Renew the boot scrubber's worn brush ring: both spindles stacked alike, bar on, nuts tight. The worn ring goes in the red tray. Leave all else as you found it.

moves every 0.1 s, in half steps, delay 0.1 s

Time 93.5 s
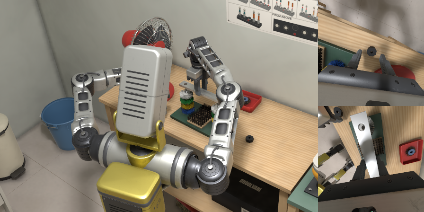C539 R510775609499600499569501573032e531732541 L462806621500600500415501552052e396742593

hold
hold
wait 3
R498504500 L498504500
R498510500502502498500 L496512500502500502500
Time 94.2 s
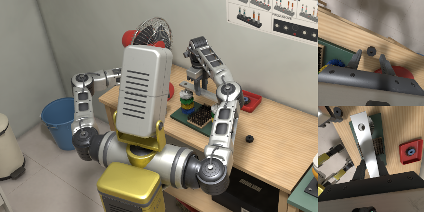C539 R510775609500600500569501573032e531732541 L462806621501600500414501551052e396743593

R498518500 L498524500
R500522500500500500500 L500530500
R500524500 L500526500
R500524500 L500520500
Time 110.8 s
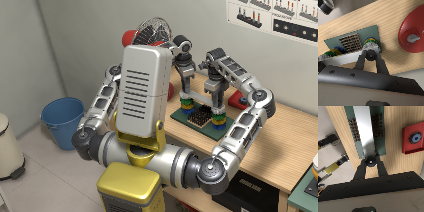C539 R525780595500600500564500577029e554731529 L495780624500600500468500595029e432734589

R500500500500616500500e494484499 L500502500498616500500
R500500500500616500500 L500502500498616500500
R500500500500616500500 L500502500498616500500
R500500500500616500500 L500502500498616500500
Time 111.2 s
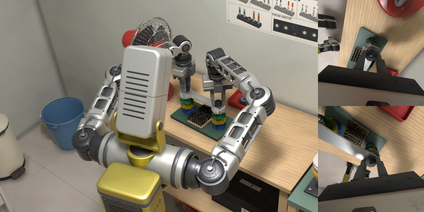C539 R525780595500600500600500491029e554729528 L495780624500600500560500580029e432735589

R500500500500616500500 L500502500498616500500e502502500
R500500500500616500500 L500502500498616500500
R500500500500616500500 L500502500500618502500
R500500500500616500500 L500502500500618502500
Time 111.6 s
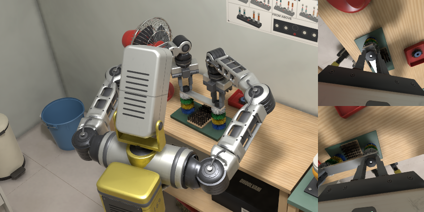C539 R525781595500600500558500419029e553726528 L494780624500600500600500507029e432736589

R502500500500616500500 L500502500500616502500e504502500
R502500500500610500500 L500502500500608500500
R502500500500570500500 L500502500500568500500
R502500500500526500513 L500502500500526502513
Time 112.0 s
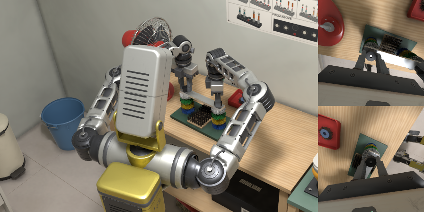C539 R525781595500600500478500402029e552724528 L494780624500600500572500430029e432737589

hold
hold
hold
R498500500 L500498500
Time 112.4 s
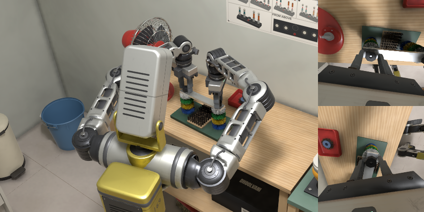C539 R526781595500600500467500406042e552724527 L494781624499600500563501422042e433737589

hold
hold
hold
R500502500500452500500e498500502 L500500502500452498500
R500502500500404498500 L500502502500406498500
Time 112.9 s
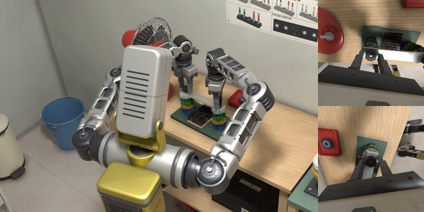C539 R525781595500600500471500404042e552724527 L495781624499600500566501425042e433737589

R500500500500386498500 L498502500500386498500e494496503
R500500500500384500500 L498500500500384500500
R500500500500384500500 L500498500500384500500e500490498
R500502500500384500500 L502500500500384500500
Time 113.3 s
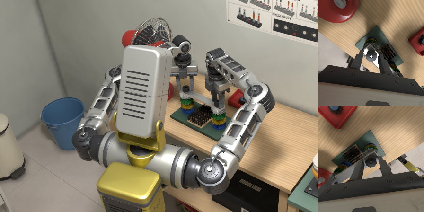C539 R525781595500600500552500414042e553725528 L494781624500600500600500499042e432736590

R500500500500384500500 L500500500500384500500
R500500500500384500500 L498500500500384500500
R500500500500384500500 L500500500500384500500e500492498
R500500500500384500500 L500500500500384500500
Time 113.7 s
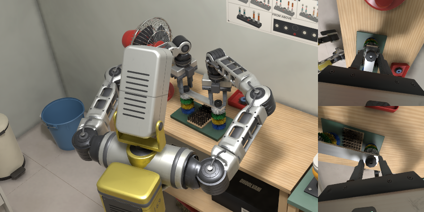C539 R525781595500600500596500473042e554729528 L494781624500600501574499567042e432736589

R500500500500384500500 L500500500500384502500
R500500500500384500500 L500502500500384500500
R500500500500384500500e502504502 L500500500500384500500e502492498
R500500500500384500500 L498500500500384500500
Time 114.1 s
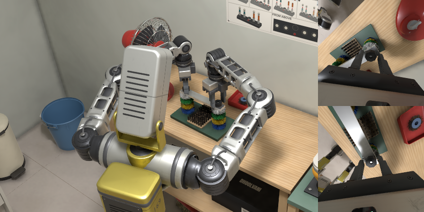C539 R525781595500600500577500563042e555731529 L494781624500600501487499599042e432735589

R500500500500386500500 L500498500500386500500
R502502500500386500500 L500500500500386500500e502494498
R500500500500384500500 L500500500500384500500
R500500500500384500500 L500500500500384500500
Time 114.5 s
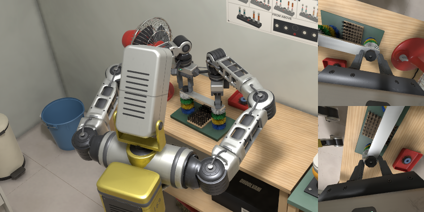C539 R525781595500600500503500600042e555733529 L494781624499600500417499556042e432733589

R500500500500384500500 L500500500500384500500e502494498
R500500500500384500500 L500500500500384500500
R500500500500384500500 L500500498500384500500
R498500500500392500500 L500502498500392500500e500494498
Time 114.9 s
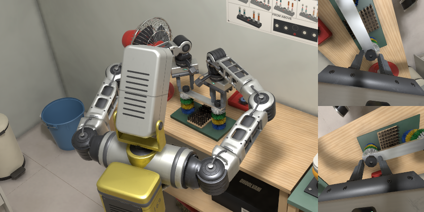C539 R525781594499600500426499568042e555735529 L494781624500600500404500473042e432732588

R500500500500432500500 L500500500500432500500
R500500500500474500460 L500498500500474500460
R500500500500496500460 L500500500500496500460
R500500500500500498471 L500500500500500500466
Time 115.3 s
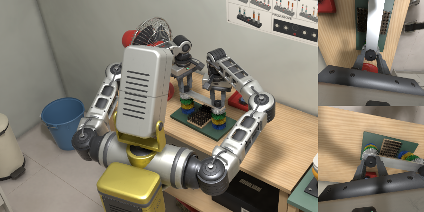C539 R525781595499600500405499532029e555736530 L494781624500600500423500437029e432732588

L500500500
hold
hold
R500500500500548500500 L500500500500548500500
R500500500500596500500e500488498 L500500500500596500500
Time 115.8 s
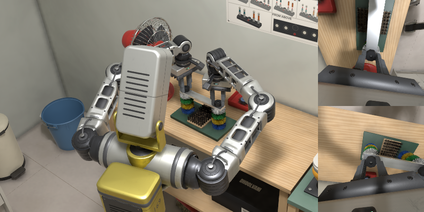C539 R525781595500600500407500536029e555736530 L494781624500600500420500440029e433732588

R500500500500614500500 L500500500500614500500
R500500500500614500500 L500500500500616500500
R500500500500616500500 L498500500500616500500e496502500
R500500500500616500500 L498500500500616500500
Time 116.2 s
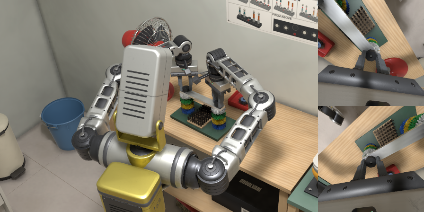C539 R525781595500600500464499593029e555734529 L494781624500600500402500519029e433733589

R500500500500616500500 L498500500500616500500
R500500500500616500500 L498500500500616500500e496504502
R500500500500616500500 L498500500500616500500
R500500500500616500500e496484498 L498500500500616500500
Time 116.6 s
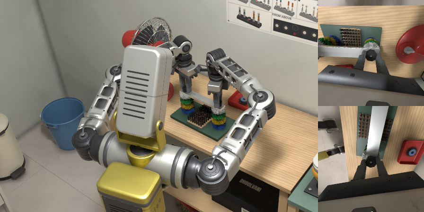C539 R525781595500600501547500589029e555733529 L495781624500600501450499587029e432734589

R500500500500616500500 L498500500500614500500
R500500500500616500500 L498500500498614500500e500500500
R500500500500616500500 L498500500498616500500
R500500500500616500500 L498500502500616500500
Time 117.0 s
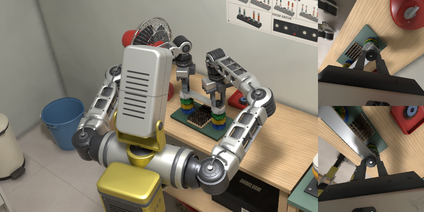C539 R525781595500600500597500523029e554730528 L495781624500600501532499595029e432735589

R500500500500616500500 L498500502500616500500
R500500500500616500500 L498500502498616500500e502504500
R500500500500616500500 L498500502500616500500
R500500500500616500500 L498500502500614500500
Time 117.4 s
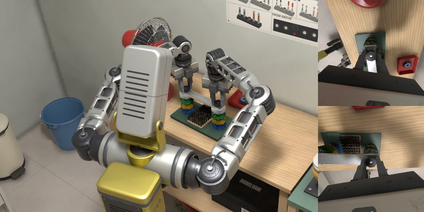C539 R525781595500600500581500441029e553728528 L495781624501600500593499537029e432736589

R500500500500616500500 L498500502500614500500e500500500
R500500500500616500500e494482497 L498500502500616500500
R500500500500616500500 L498500502500616500500
R500500500500608500500 L500500502500608500500
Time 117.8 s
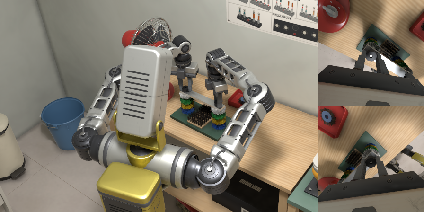C539 R525781595500600500509500400029e552725528 L494781624501600500589499455029e431736590

R500500500500568500500 L500500502500568500500
R500500500500526500513 L500500502500526500513
hold
hold
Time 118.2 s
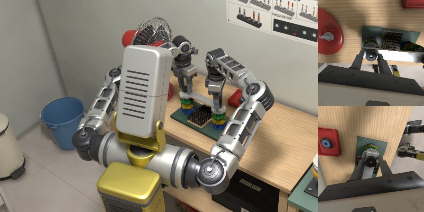C539 R525781595500600500468500405042e552723528 L494781624501600500563500422042e432737590

hold
hold
hold
R500500500500452500500 L500500500500452502500e504496498
R500500500500404500500 L500500498500404502500
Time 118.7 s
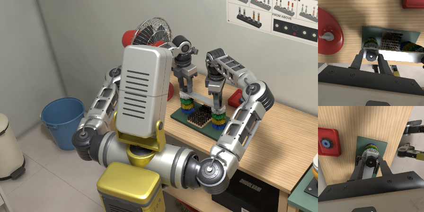C539 R525781595500600500472500404042e552723528 L494781624500600500566500425042e432737590

R500500500500384500500 L500500498500384500500e500490500
R500500500500384500500 L500500500500384500500
R500500500500384500500 L500500502500384500500
R500500500500384502500 L500500500500384500500
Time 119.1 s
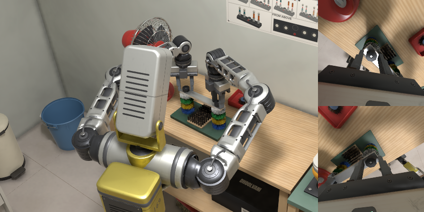C539 R525781595500600500552500415042e553726528 L494781624500600500600500499042e432736589

R500500500500384500500 L500500500500384500500e498492498
R500500500500384500500 L500500500500384500500
R500500500500384500500 L500500500500384500500
R500502500500384500500e502506500 L500500500500384500500
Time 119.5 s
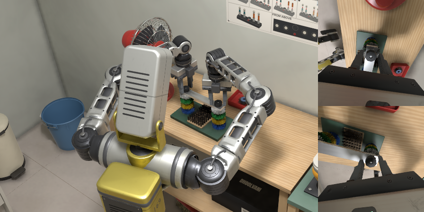C539 R525781595500600500599500484042e554729528 L494781624500600500566500575042e432735589

R500500500500384500500 L500500500500384502500
R500498500500384500500 L500500498500384500500e502492500
R500500500500384500500 L500500498500384500500
R500500500500384500500 L498500500500384500500
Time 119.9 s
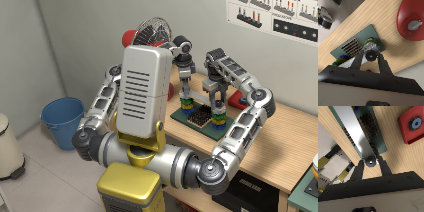C539 R525781595500600500577500564042e554731529 L494781624500600500486500599042e432735589

R500500500500386500500 L500500500500384500500e504494500
R500500500500386500500 L500500500500384500500
R500500500500384500500 L502500500500384500500
R500502500498384500500 L500500502500384500500e502494498
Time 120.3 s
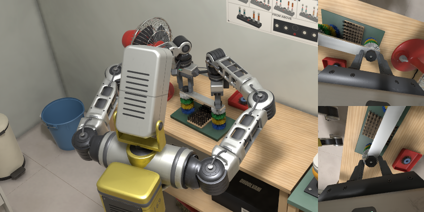C539 R525781595500600501502499600042e555733529 L494781624500600500416500554042e432734589

R500500500498384500500 L500500502500384500500
R500500500500384500500 L500498500500386500500
R500500500500384500500 L500502498500386500500e500492498
R500500500500392500500 L500502500500392500500
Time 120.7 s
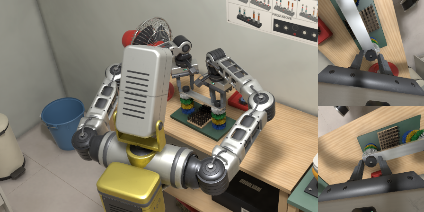C539 R525781595500600500433500574042e555735529 L494781624500600500401500483042e432733589

R500500500500432500500 L500500500500430500500
R500500500500474500460 L500498500500474500460
R500500500500496500460 L500500500500496500460
R500500500500500500471 L500500500500502500471
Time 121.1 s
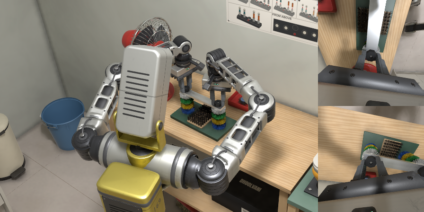C539 R525781595500600500405500531029e555736530 L494781624500600500423500436029e432732588

hold
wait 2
R500500500500548500500 L500500500500548500500
R500500500500596500500e498490500 L500500500500594500500
R500500500500614500500 L500500500500614500500
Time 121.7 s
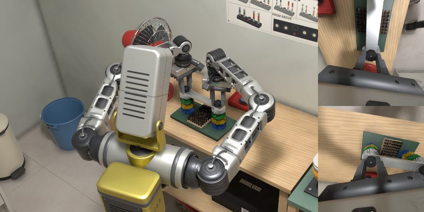C539 R525781595500600500410500543029e555736530 L494781624500600500415500447029e432732588

R500500500500616500500 L500500498500616500500e498500500
R500500500500616500500 L500500498500616500500
R502500500500616500500 L500500498500616500500
R502500500500616500500 L500500498500616498500
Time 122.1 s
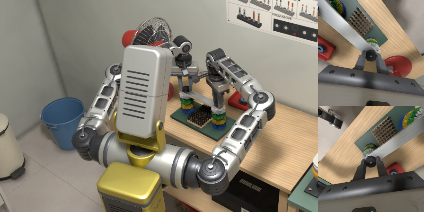C539 R525781595500600500473500596029e555734529 L494781624500600500404500528029e432733589

R502500500500616500500e498486498 L500500498498616500500e500502500
R500500500500616500500 L498500500498616500500
R500500500500618500500 L498500500498616500500
R500500500500618500500 L498500500498616500500
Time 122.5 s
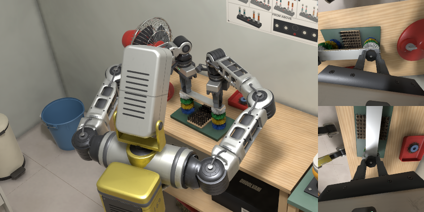C539 R525781595500600500555500584029e555732529 L495781624500600500459500591029e432734589

R502500500500616500500 L498500500498616500500e500502500
R500500500500616500500 L498500500498616500500
R500500500500616500500 L498500500498616500500
R500500500500616500500 L498500500498616500500
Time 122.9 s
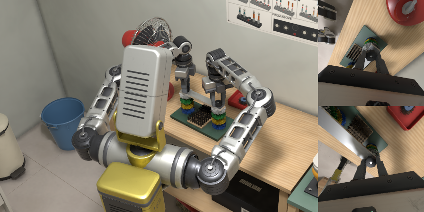C539 R525781595500600500599500513029e554730529 L495781624500600501542499591029e432735589

R500500500500616500500e496482496 L498500500498616500500e502500500
R500500500500616500500 L498500500498616500500
R500500500500616500500 L498500500498616502500
R500500500500616500500 L498500500498616502500
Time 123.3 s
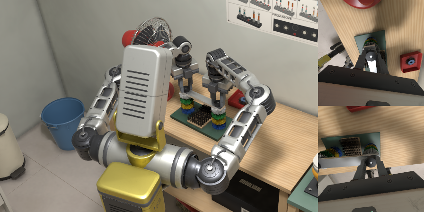C539 R525781595500600500574500433029e553727528 L495781624501600500596499528029e432736590

R500500500500616500500 L500500500500616502500e504498498
R500500500500616500500 L500500500500616502500
R500500500500608500500 L500500500500608502500
R500500500500568500500 L500500500500568502500
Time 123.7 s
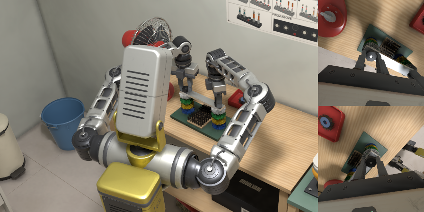C539 R525781595500600500498500400029e552725528 L494781624500600500584500446029e432737590

R500500500500526500513 L500500500500526502513
hold
hold
hold
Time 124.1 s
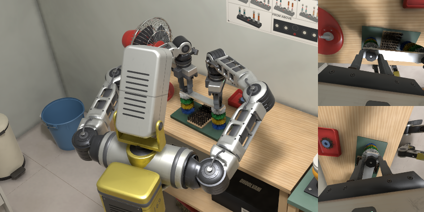C539 R525781595500600500468500405042e552724528 L494781624500600500563500423042e432737590

hold
hold
R500500500500452500500 L500498502500452500500
R500500500500406500500 L498498502500406500500e498492498
R502500500500386500500 L498500500500386500500
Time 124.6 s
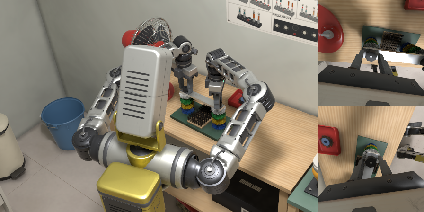C539 R525781595500600500481500402042e552725528 L494781624500600500573500432042e432737589

R500500500500384500500 L500500500500384500500
R500500500500384500500 L500500500500384500500
R500500500500384500500e502506502 L500500500500384500500e498492498
R500500500500384500500 L500500500500384500500
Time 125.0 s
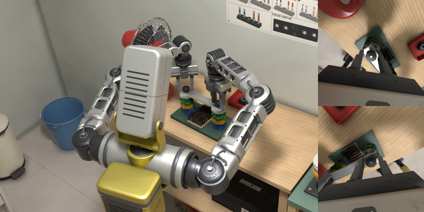C539 R525781595500600500552500415042e553728528 L494781624500600500600500499042e432737589

R500498500500384500500 L500500500500384500500
R500500500500384500500 L500500500500384500500
R500500500500386500500 L500500500500384502500e500492496
R500500500500384500500 L500500500500384502500
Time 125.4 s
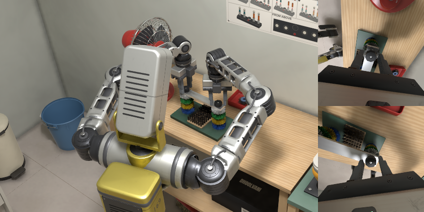C539 R525781595500600500600500494042e554730528 L494781624500600500558500582042e432736589

R500500500500384500500 L500500500500384500500
R500502500500384500500 L500500500500384500500
R500500500500384500500 L500500500500384500500e500492498
R500500500500384500500 L500500498500386500500
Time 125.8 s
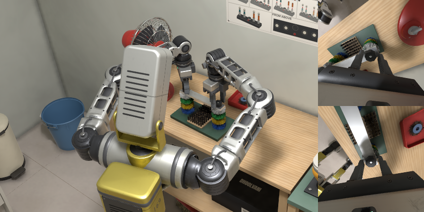C539 R525781595500600500570500572042e555732529 L494781624500600500476500597042e432735589

R500500500500384500500 L500500500500386500500
R500500500500384500500 L500500502500384500500
R500500500500384500500 L500500500500384500500e504492500
R500500500500384500500 L500500498500384500500
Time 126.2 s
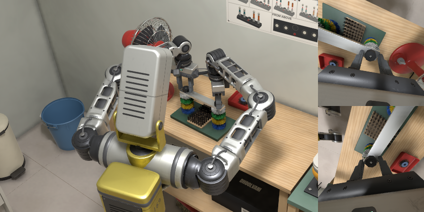C539 R525781595500600500492500600042e555734529 L494781624500600500411500546042e432734589

R500500500498384500500e500500498 L500500500500384500500
R500500500498386500500 L500500500500384500500
R498500500500392500500 L500500500500392500500e502490498
R500500500500432500500 L500500500500432500500
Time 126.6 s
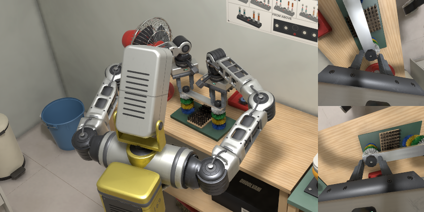C539 R525781595500600500419500559042e555735529 L494781624500600500407500463042e432733589

R502500500500474500460 L500500500500474500460
R500500500500496500460 L500500500500496500460
R500500500500500500466 L500500500500500500471
hold
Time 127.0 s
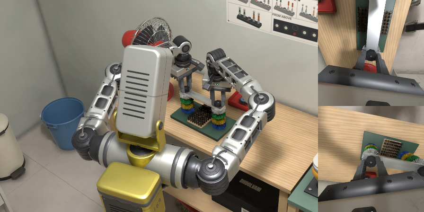C539 R525781595500600500405500532029e555736530 L494781624500600500423500436029e432732588

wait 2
R500500500500548500500 L500500500500548500500
R500500500500596500500 L500500500500596500500
R500500500500616500500 L500500500500614500500
R500500500500616500500 L500500500500616500500e500502500
